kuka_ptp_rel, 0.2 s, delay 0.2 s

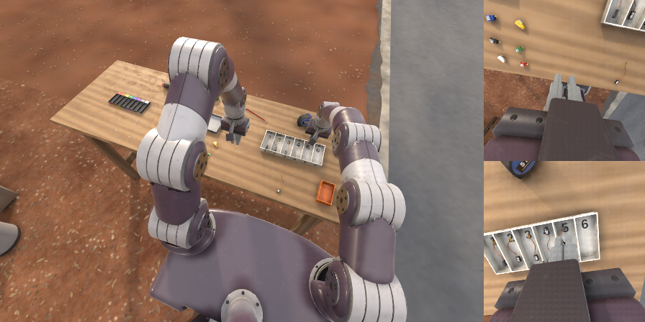R joints -11 68 15 44 -3 42 12, 641 -82 90, 19 0 -98, 2 -100 0, 6. L joints 4 24 28 96 0 33 -4, 446 220 183, -1 0 -100, 1 -100 0, 12. Torso joints 780. Camera 7 25 839, 47 18 -86, 36 -93 0

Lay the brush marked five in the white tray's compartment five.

R: PTP_REL {A1 -0.03, A2 1.19, A3 0.62, A4 0.41, A5 1.10, A6 0.72, A7 -0.71}
R: GRIP(6.1)
